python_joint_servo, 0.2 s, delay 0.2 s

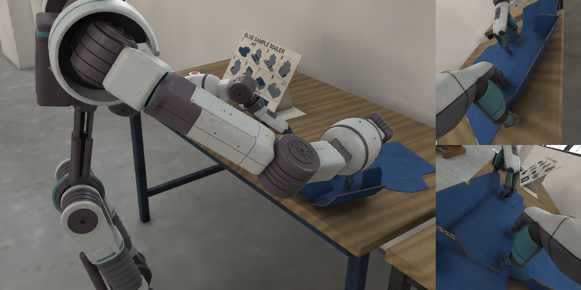R joints 63 27 -64 66 92 -65 -68, 730 -68 823, 1 1 -100, -3 100 1, 37, tips 21 18 153, 21 97 155, 8 54 93. L joints 23 35 -29 110 35 -65 3, 589 152 830, 1 0 -100, -84 54 -1, 84, tips 21 -5 153, 30 -110 154, 6 -110 154. Torso joints 556. Base. Camera -107 -1374 1741, 27 84 -47, 95 -31 -2
right.servo_j([1.098, 0.471, -1.123, 1.152, 1.610, -1.136, -1.188])
right.gripper.move(0.037)
right.move_thumb(0.021, 0.018, 0.153)
right.move_index(0.021, 0.097, 0.155)
right.move_middle(0.008, 0.054, 0.093)
left.servo_j([0.400, 0.604, -0.502, 1.926, 0.619, -1.140, 0.050])
left.gripper.move(0.084)
left.move_thumb(0.021, -0.005, 0.153)
left.move_index(0.030, -0.110, 0.154)
left.move_middle(0.006, -0.110, 0.154)
torso.move(0.556)
base.move(0.000, 0.000, 0.000)

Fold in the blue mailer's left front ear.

right.servo_j([1.094, 0.459, -1.128, 1.124, 1.605, -1.132, -1.210])
right.gripper.move(0.035)
right.move_thumb(0.019, 0.022, 0.153)
right.move_index(0.021, 0.099, 0.155)
left.servo_j([0.535, 0.567, -0.546, 1.766, 0.728, -1.117, -0.099])
left.move_thumb(0.021, -0.006, 0.153)
left.move_index(0.029, -0.110, 0.155)
torso.move(0.554)
